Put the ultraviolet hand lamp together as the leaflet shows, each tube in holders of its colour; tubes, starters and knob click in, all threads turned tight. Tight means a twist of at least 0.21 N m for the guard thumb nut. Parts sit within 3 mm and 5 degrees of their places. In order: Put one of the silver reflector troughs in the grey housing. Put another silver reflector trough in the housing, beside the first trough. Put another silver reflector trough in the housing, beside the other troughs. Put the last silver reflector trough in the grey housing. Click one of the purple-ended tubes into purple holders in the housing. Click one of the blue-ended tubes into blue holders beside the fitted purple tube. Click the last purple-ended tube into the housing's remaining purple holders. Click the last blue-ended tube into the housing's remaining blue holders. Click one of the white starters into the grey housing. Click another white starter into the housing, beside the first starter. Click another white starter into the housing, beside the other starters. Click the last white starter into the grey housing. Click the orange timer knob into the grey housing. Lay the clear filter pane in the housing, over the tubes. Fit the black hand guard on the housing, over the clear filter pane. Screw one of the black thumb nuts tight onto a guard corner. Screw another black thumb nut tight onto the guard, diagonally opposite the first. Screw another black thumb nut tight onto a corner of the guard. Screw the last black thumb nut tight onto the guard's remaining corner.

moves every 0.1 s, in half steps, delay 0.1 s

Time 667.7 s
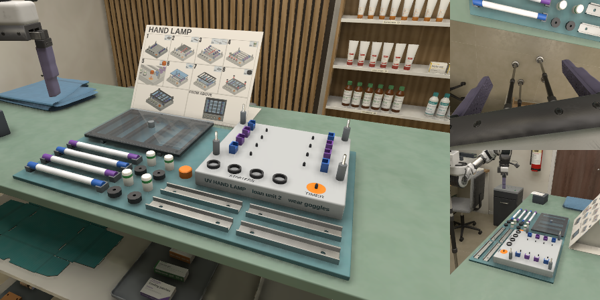C528 R415539364500600500600500502110e332499333

hold
B501498496
B503492487
B505483475
B507475462
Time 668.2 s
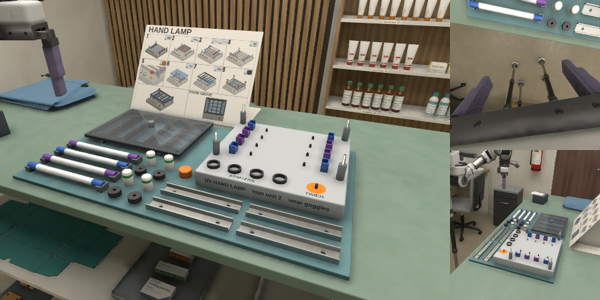C528 R420539364501600500600499500110e335499335

B509468451
B510463443
B511460439
B511459438
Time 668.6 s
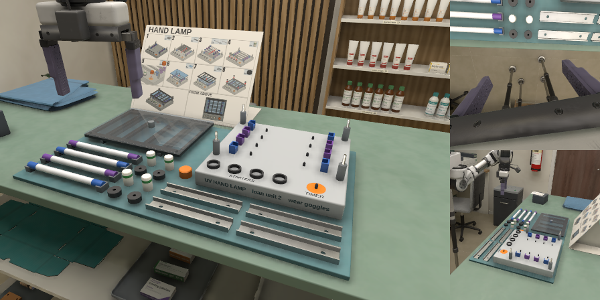C528 R453539364500600500599500486110e362499346

B510460439
B509463443
B509468450
B508475461
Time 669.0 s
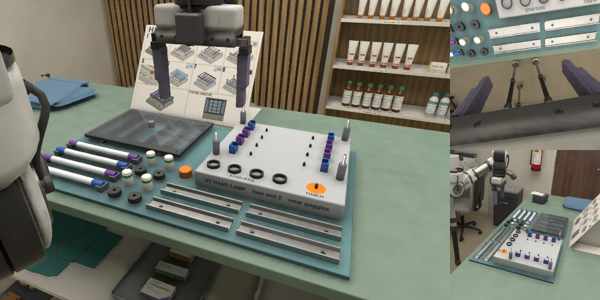C528 R493539357500600500595500469110e400499355

B505482473
B502491485
hold
hold
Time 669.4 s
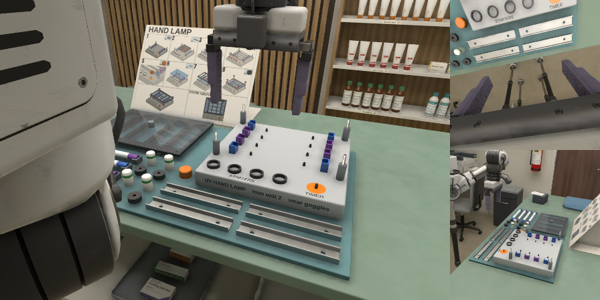C528 R508539352500600500593500462110e419499357

hold
hold
hold
hold
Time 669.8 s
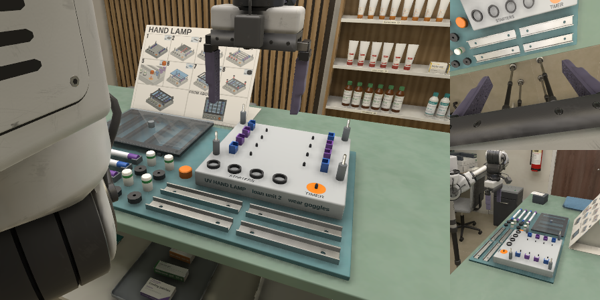C528 R507539352500600500593500462110e419499357

R500502500500496500492
R507514496500480500500
R515530490500460500476e510494502
R525548483500434500500e520510517
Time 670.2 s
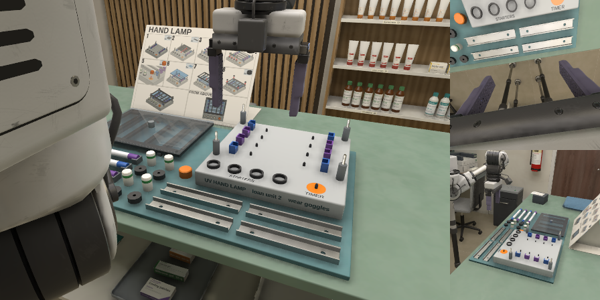C528 R508541352500600500596500471095e419498357

R533562479500414500483e529520527
R536570477500404500500e536530535
R536570477500402500483e538524531
R534570475500400500500e541528531
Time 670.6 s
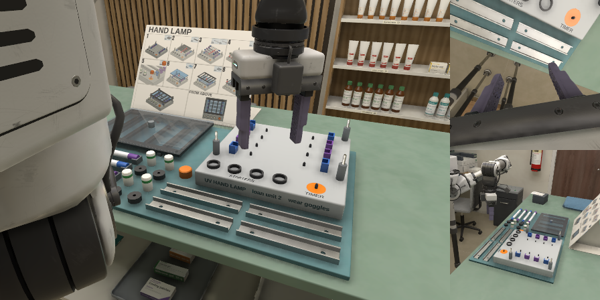C528 R516556347500600499592501539057e427502364

R533570477502402499486e542524527
R531576478502410499500
R528580481500424497497
R518578487499448498500
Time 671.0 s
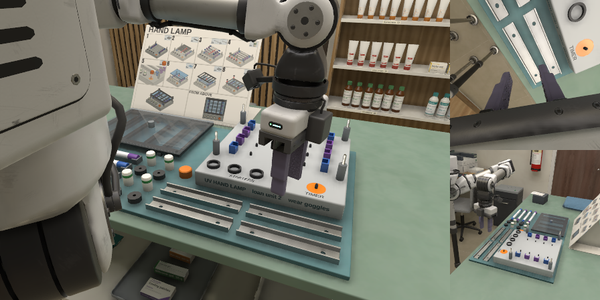C528 R521569343499600500556501583040e434505367

R510572494500470500500
R504562499
R502550499
R500530500
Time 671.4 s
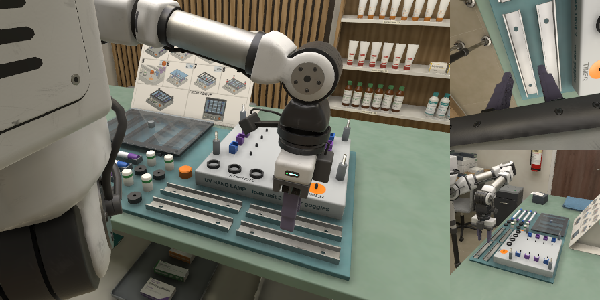C528 R523584342499600500539501592040e439507370

hold
hold
hold
hold
R497518500499498498500
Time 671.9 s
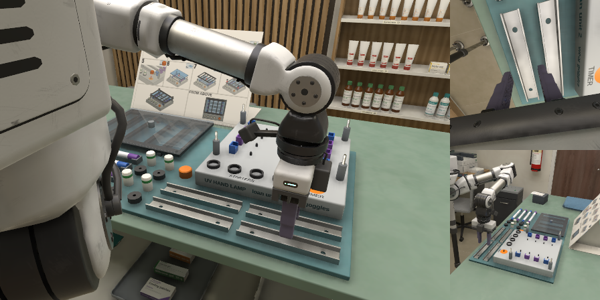C528 R523586341500600500539500592040e440509371

R496536498
R497544500
R500540500
R500526500
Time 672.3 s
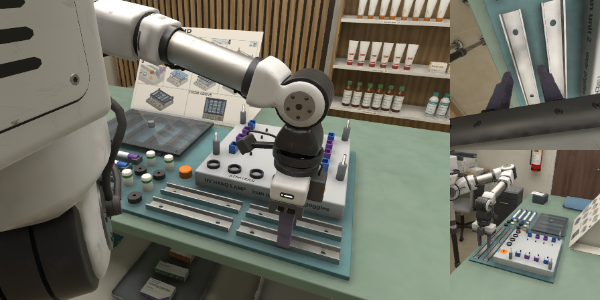C528 R523592341500600499538501592040e440512371

hold
hold
R500500500502500499460
R500500500
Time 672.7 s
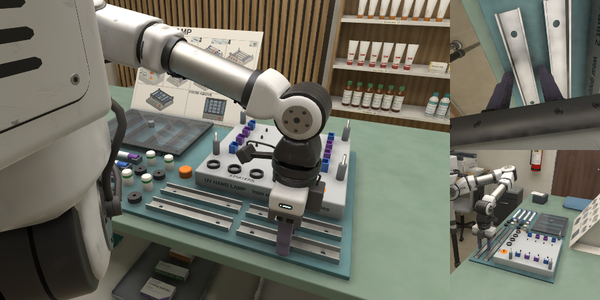C528 R523595341500600499538501592040e441513372

hold
hold
hold
hold
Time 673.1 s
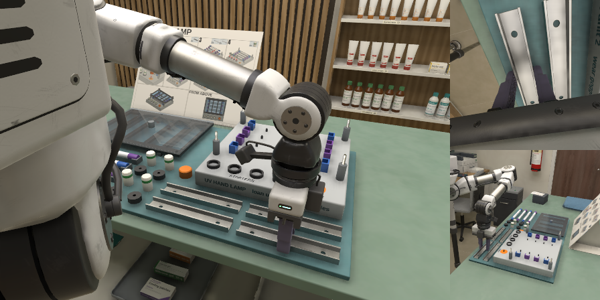C528 R523595341501600500538500592028e440513372

hold
hold
R500476500
R500450500
R500424500
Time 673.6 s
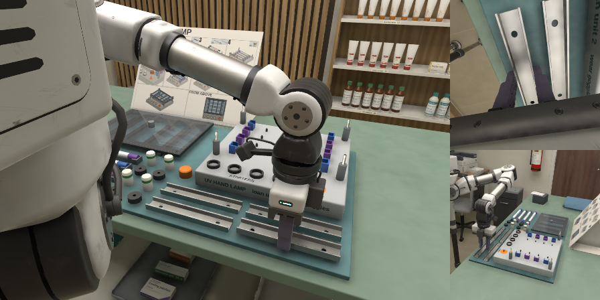C528 R523592341501600500538500592027e440512372

R498412501
R501406507e488486489
R503412519e489510499
R509434550e496514501
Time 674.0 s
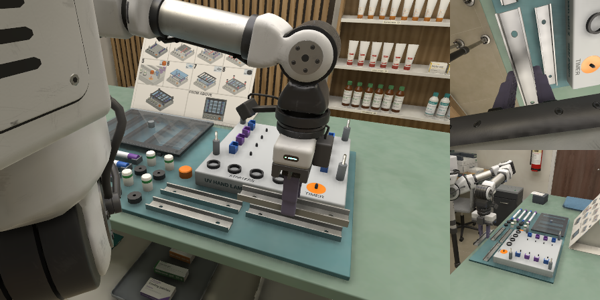C528 R523574342501600500538500592027e437506369

R516460582
R522482603
R522494613
R522502616501500502500
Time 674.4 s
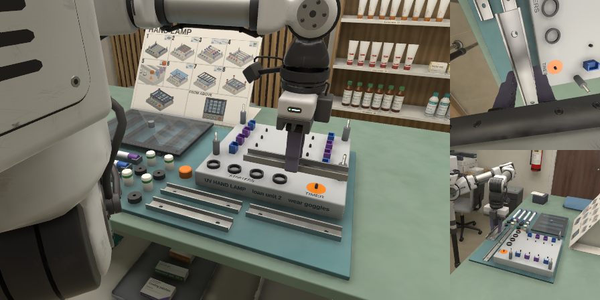C528 R527566359501600499538500592027e436509369

R522502616
R524502615
R524502615
R522504616
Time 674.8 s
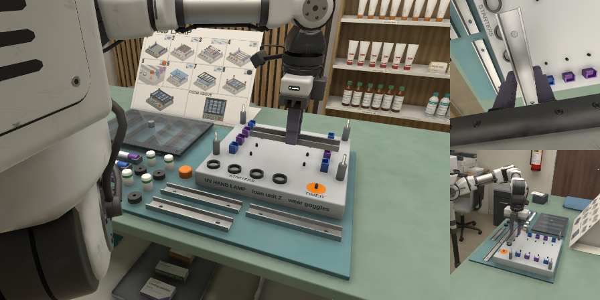C528 R531567383500600499538501592027e440512372

R522502616e546506510
R524502615e553502509
R524502615
R521512609
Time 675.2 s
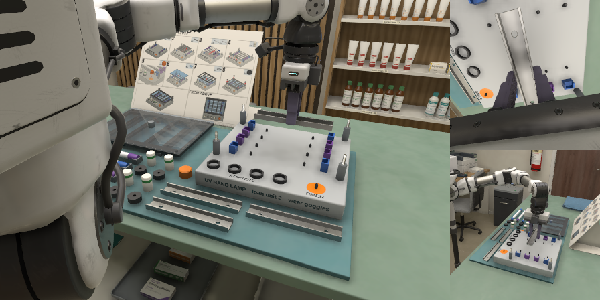C528 R537567410500600499538501592027e453514374

R519524598
R514542570
R510558542
R505562517
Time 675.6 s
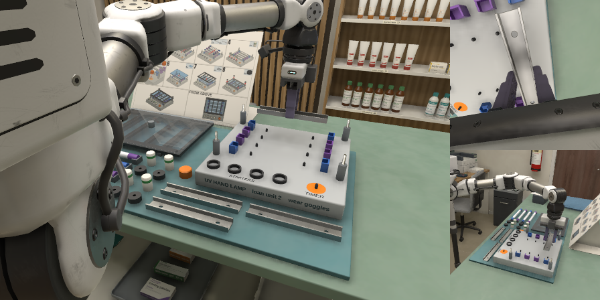C528 R540575425500600499538500592027e463520376

R501552507
R500530500
hold
hold
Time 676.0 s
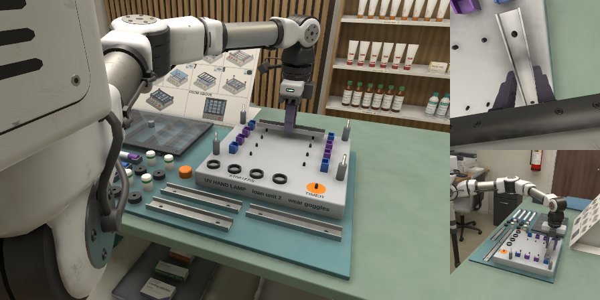C528 R540582425500600500538500592027e463523377

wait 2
R500502503
R500506503
R500510500
R500512500
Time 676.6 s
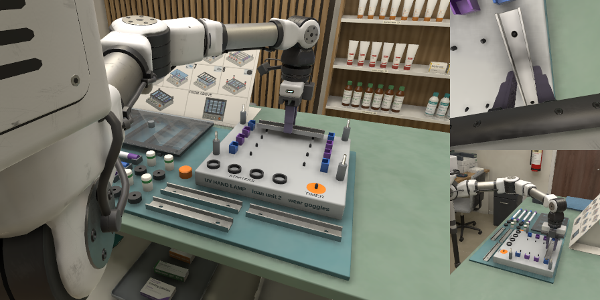C528 R540583426500600500538500592027e463523377

R500514500
R500514500
R500510500
hold
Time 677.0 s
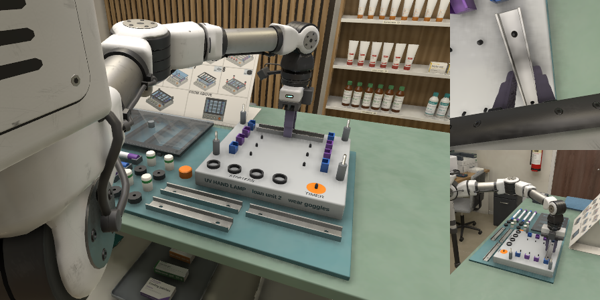C528 R540585426500600500538500592027e463525377

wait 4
R498502501
hold
hold
R500502500500500500510
R500502500500500500508
hold
hold
hold
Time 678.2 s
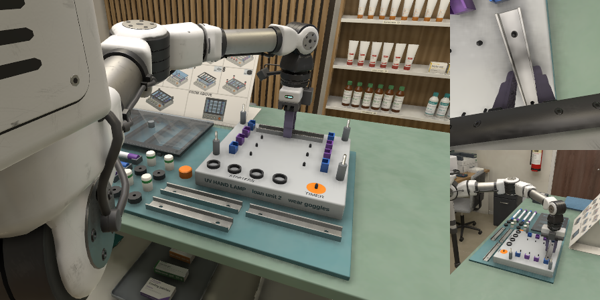C528 R540585426501600500538500592027e463525377

hold
R499488498
R499466498
R488450486
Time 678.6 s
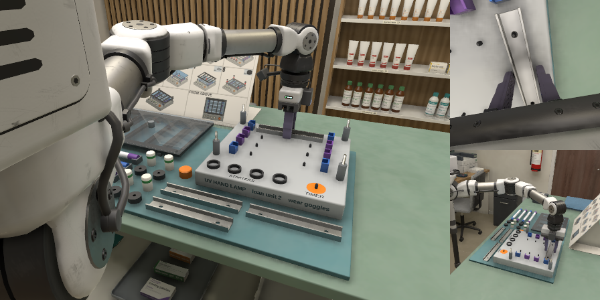C528 R540585426501600500538500592035e463525377

R471450467
R448466444
R434486428
R425502417
